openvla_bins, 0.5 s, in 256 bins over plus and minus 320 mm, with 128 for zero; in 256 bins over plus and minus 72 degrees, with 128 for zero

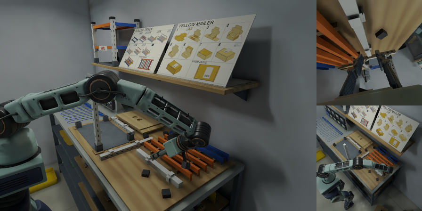R 2 221 837, -50 44 74, -76 19 -63, 42. Base. Camera 568, 1 -95 -30

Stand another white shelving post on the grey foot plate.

132 130 126 129 131 129 78 128 128 128
